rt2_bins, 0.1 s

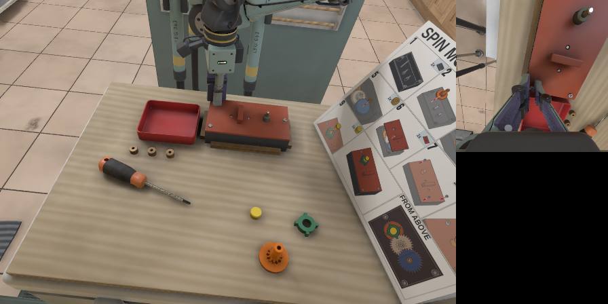R 515 68 79, 0 0 -100, 96 28 0, 7. Base. Camera 1032 135 516, -63 -3 -78, -14 99 7

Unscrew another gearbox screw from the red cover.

0 127 127 128 128 128 173 255 128 128 128
